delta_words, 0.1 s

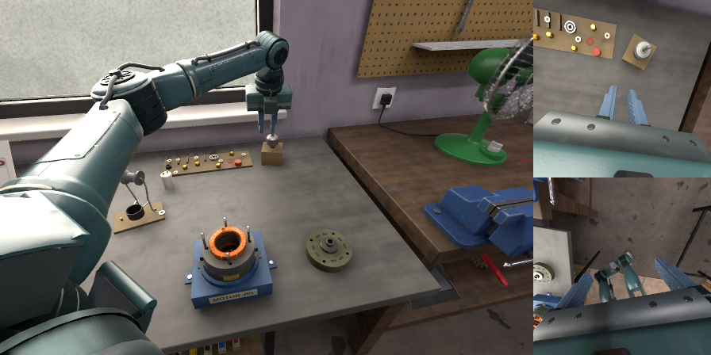R 395 240 37, 0 100 1, 57 0 -82, 110. L 1 297 614, -4 97 23, 99 0 15, 20. Base. Camera 473, 0 61 79, 100 0 0

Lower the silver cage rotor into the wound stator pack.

R right 0 L right 12 down 1 away 54 tipaway 7 cw 8 tipleft 1
